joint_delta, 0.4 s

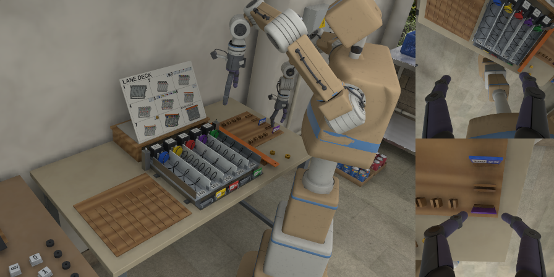R joints 69 71 -125 88 -34 -5 -133, 235 -526 58, 0 0 -100, -50 -87 0, 64, tips 0 -40 146, 0 40 147. L joints 136 3 -116 81 -76 48 -106, 394 111 495, 0 0 -100, 0 -100 0, 126, tips 0 75 146, 0 -74 147. Torso joints 720. Base. Camera 165 1331 1105, 20 -81 -55, -95 -29 9

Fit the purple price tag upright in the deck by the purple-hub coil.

R501499501504498497503501t500500500i500501500 B500500500
